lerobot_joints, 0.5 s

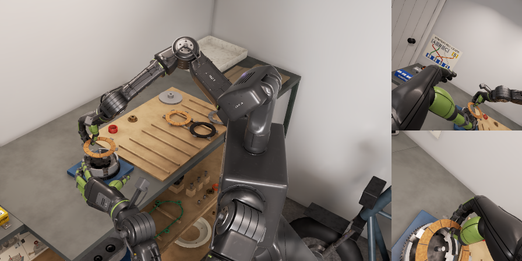R joints -56 144 45 100 72 -60 95, 569 -244 123, 2 -1 -100, 89 -45 2, 9, tips 15 34 124, 23 57 125, 6 58 125, -10 42 56, -22 42 51. L joints 23 46 -3 140 65 -50 80, 408 108 304, 16 -96 -24, -97 -10 -24, 96, tips 15 12 123, 21 -106 124, 4 -106 125, -13 -107 122, -28 -104 102. Torso joints 380. Base. Camera 135 987 1107, 4 -81 -58, -99 -11 9
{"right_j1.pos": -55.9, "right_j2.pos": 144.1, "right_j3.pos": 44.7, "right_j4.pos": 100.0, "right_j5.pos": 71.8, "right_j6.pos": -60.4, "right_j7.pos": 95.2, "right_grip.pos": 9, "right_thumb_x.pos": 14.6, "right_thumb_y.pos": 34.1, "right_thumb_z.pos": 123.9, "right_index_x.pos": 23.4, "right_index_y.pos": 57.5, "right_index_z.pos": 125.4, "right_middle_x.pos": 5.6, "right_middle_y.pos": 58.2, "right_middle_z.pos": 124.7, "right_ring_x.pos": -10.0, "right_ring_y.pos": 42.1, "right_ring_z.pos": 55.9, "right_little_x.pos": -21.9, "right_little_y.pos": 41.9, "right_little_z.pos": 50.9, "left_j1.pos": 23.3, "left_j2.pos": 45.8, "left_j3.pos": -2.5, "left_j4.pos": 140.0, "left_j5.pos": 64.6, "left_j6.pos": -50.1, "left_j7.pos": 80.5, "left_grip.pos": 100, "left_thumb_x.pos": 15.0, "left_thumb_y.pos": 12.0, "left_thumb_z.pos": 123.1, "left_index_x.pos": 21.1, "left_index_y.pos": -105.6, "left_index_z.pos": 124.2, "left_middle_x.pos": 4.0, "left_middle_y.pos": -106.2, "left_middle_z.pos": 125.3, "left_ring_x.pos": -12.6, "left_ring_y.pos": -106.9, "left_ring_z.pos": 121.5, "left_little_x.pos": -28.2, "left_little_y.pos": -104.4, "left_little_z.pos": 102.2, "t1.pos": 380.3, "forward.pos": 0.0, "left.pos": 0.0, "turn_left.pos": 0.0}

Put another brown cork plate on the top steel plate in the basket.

{"right_j1.pos": -58.7, "right_j2.pos": 144.7, "right_j3.pos": 43.6, "right_j4.pos": 100.2, "right_j5.pos": 68.6, "right_j6.pos": -59.2, "right_j7.pos": 99.0, "right_grip.pos": 0, "right_thumb_x.pos": 16.9, "right_thumb_y.pos": 50.9, "right_thumb_z.pos": 118.2, "right_index_x.pos": 21.9, "right_index_y.pos": 48.7, "right_index_z.pos": 122.6, "right_middle_x.pos": 5.3, "right_middle_y.pos": 51.9, "right_middle_z.pos": 122.4, "right_ring_x.pos": -10.4, "right_ring_y.pos": 41.6, "right_ring_z.pos": 56.5, "right_little_x.pos": -21.6, "right_little_y.pos": 41.9, "right_little_z.pos": 50.8, "left_j1.pos": 23.3, "left_j2.pos": 45.8, "left_j3.pos": -2.5, "left_j4.pos": 140.0, "left_j5.pos": 64.6, "left_j6.pos": -50.2, "left_j7.pos": 80.5, "left_grip.pos": 100, "left_thumb_x.pos": 15.0, "left_thumb_y.pos": 11.9, "left_thumb_z.pos": 123.1, "left_index_x.pos": 21.1, "left_index_y.pos": -105.6, "left_index_z.pos": 124.2, "left_middle_x.pos": 4.0, "left_middle_y.pos": -106.2, "left_middle_z.pos": 125.3, "left_ring_x.pos": -12.6, "left_ring_y.pos": -106.9, "left_ring_z.pos": 121.5, "left_little_x.pos": -28.2, "left_little_y.pos": -104.4, "left_little_z.pos": 102.2, "t1.pos": 380.3, "forward.pos": 0.0, "left.pos": 0.1, "turn_left.pos": 0.0}
